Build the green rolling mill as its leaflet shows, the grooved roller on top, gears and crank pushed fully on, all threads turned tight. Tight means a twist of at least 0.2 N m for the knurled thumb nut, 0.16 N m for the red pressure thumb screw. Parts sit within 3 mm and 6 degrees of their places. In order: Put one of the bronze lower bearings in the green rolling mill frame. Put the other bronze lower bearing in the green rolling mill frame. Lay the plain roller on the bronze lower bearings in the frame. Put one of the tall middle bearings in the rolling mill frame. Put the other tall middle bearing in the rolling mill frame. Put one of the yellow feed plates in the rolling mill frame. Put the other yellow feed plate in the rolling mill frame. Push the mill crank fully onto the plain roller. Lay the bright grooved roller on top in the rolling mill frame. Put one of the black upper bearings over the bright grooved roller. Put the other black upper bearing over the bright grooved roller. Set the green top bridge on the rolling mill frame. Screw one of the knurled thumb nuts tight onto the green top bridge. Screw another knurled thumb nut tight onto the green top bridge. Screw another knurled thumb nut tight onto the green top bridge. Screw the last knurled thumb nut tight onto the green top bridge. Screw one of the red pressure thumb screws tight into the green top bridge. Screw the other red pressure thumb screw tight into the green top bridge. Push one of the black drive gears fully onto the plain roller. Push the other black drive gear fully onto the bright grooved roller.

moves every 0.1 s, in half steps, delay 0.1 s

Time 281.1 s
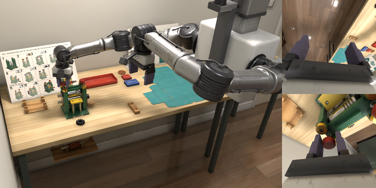C533 R410714598499600494600501494033e486658630 L510646512500600500443500582094e562611450

hold
hold
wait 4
R501502502
R505502516
R510502530
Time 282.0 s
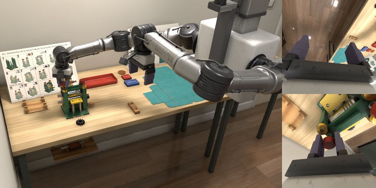C533 R410714598499600499600501494029e486658629 L510646512500600500443500582094e562611450

R504502536502500499510
R496502528
R491502484
R488500442
R496500436
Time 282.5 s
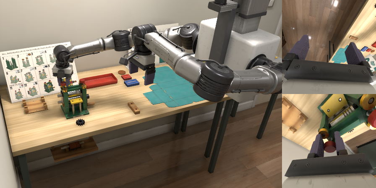C533 R410714601500600499600500494031e486657629 L510646512500600500443500582094e562611450

R511500475500500500491
R517502540
R509500577
R498498561
R487498519
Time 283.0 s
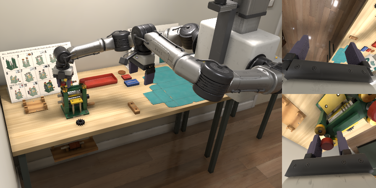C533 R411715600500600499600500494040e487658631 L510646512500600500443500582094e562611450

R486500461
R490500425
R496500434
R506498474
R510498535
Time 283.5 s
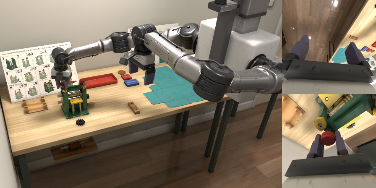C533 R410714593500600499600500495031e484658625 L510646512500600500443500582094e562611450

R510500575
R503502565
R493502525
R488500464
R490498425
